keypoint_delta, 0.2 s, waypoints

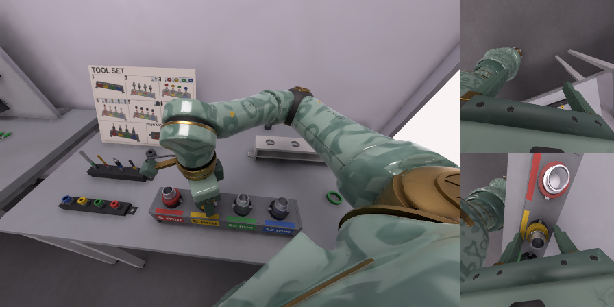R -60 345 183, -1 100 0, -37 -1 93, 62. L -455 198 -126, 0 100 0, -71 0 70, 110. Base. Head -34 46. Camera 1311, 0 72 70, 100 0 0

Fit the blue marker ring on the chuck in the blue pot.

R501488500499501501499501501 L500500500 B500500500
